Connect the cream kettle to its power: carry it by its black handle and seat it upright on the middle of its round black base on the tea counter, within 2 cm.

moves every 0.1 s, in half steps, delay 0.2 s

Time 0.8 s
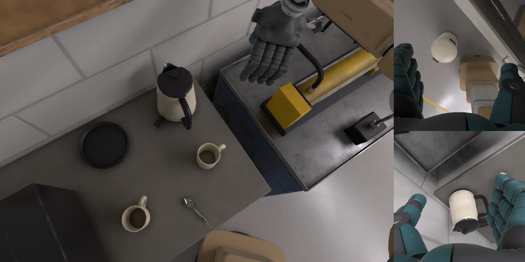C572 R550664359476596487500486401122t500423681i543570683m514570683r486570683l457570683e608591295 L410703125500600499521501598156t500597680i543407683m514407683r486407683l457407683e487655099

R448536433488490536500t500511500i500488500m500488500r500488500l500488500
R451536430490492539500t500511500i500488500m500488500r500488500l500488500
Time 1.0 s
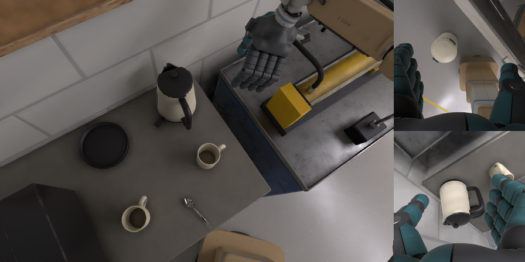C572 R543669353464591481507482402110t500428681i543564684m514564684r486564684l457564684e610591294 L410703125500600499521501598156t500597680i543407683m514407683r486407683l457407683e487655099

R454534428492496539500t500511500i500488500m500488500r500488500l500488500
R460534428494498540500t500511500i500488500m500488500r500488500l500488500
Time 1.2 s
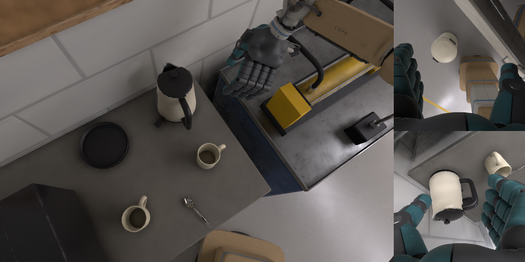C572 R537673346453585476513480403097t500434681i543557683m514557683r486557683l457557683e611592294 L410703125500600499521501598156t500597680i543407683m514407683r486407683l457407683e487655099

R462534427495500541500t500511500i500488500m500488500r500488500l500488500
R471534432500502540500t500511500i500488500m500488500r500488500l500488500
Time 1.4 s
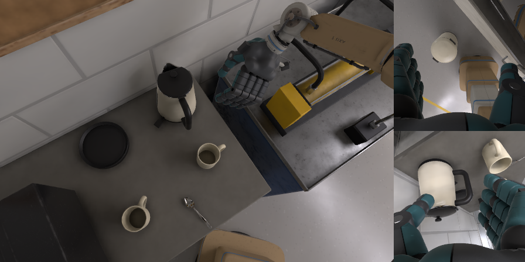C572 R531678339442577473517479404085t500439681i543550684m514550684r486550684l457550684e613592294 L410703125500600499521501598156t500597680i543407683m514407683r486407683l457407683e487655099

R480536439507504538500t500511500i500489500m500489500r500489500l500489500
R481532448512508535500t500512500i500495500m500495500r500495500l500495500
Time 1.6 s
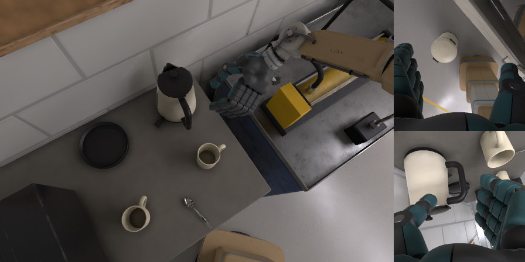C572 R527682332431567473519481404073t500445681i543543684m514543684r486543684l457543684e617594293 L410703125500600499521501598156t500597680i543407683m514407683r486407683l457407683e487655099

R476530457517514531500t500512500i500496500m500496500r500496500l500496500
R475526467518516523500t500501500i500499500m500499500r500499500l500499500
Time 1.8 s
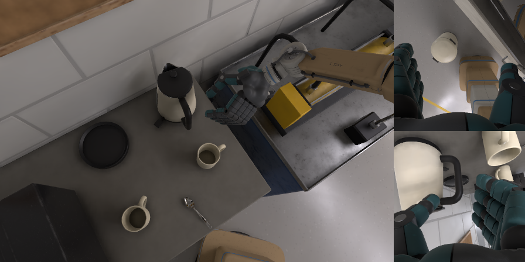C572 R524687327422559478519487403062t500450681i543538684m514538684r486538684l457538684e621597292 L410703125500600499521501598156t500597680i543407683m514407683r486407683l457407683e487655099

R478518476515514513500t500507498i500495499m500495499r500495499l500495499
R485506487510510507500t500503500i500499500m500499500r500499500l500499500
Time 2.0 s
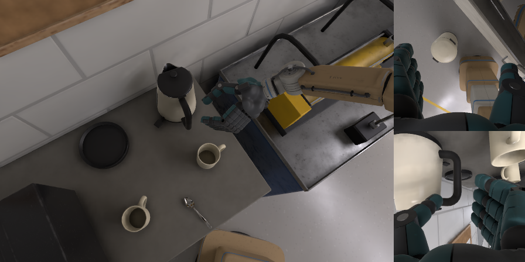C572 R521690324416553486513495401056t500455681i543537684m514537684r486537684l457537684e625602291 L410703125500600499521501598156t500597680i543407683m514407683r486407683l457407683e487654099

Rt500505500
Rt500504500i500499500m500499500r500499500l500499500
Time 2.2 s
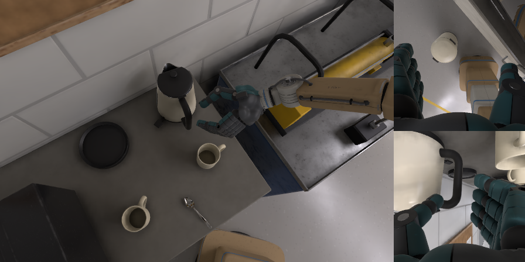C572 R518692323414550492510500400052t500457680i543535683m514535683r486535683l457535683e627605291 L410703125500600499521501598156t500597680i543407683m514407683r486407683l457407683e487654099

Rt500511498i500496499m500496499r500496499l500496499
R506492494t500502500i500499500m500499500r500499500l500499500
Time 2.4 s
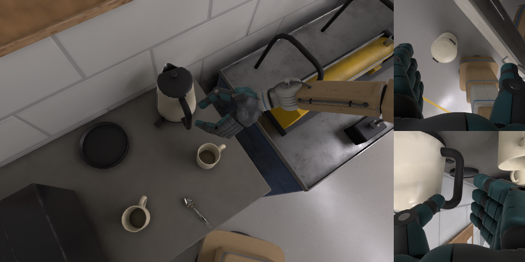C572 R518692323414550492509500400051t500459680i543535684m514535684r486535684l457535684e627605291 L410703125500600499521501598156t500597680i543407683m514407683r486407683l457407683e487654099

Ri500501500m500501500r500501500l500501500
R500496494t500501501i500499501m500499501r500499501l500499501
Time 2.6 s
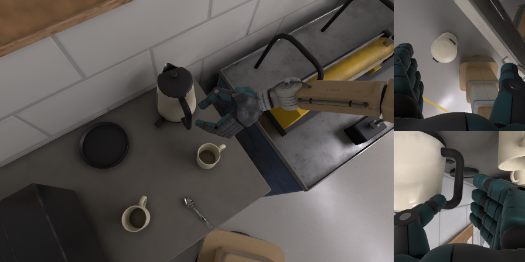C572 R518692323414550492509500400044t500463680i543533683m514533683r486533683l457533683e627605291 L410703125500600499521501598156t500597680i543407683m514407683r486407683l457407683e487654099

R480508489t500502500i500499500m500499500r500499500l500499500
R460520487t500502500
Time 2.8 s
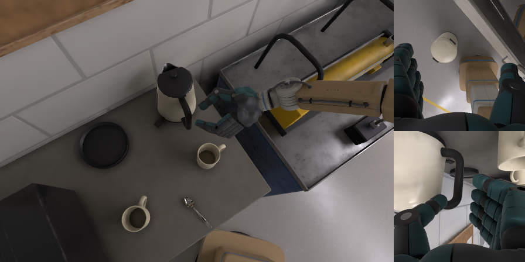C572 R518693323414550492509500400046t500462680i543534683m514534683r486534683l457534683e627606291 L410703125500600499521501598156t500597680i543407683m514407683r486407683l457407683e487654099

R449524488t500505499i500498499m500498499r500498499l500498499
R446526491t500511497i500495499m500495499r500495499l500495499
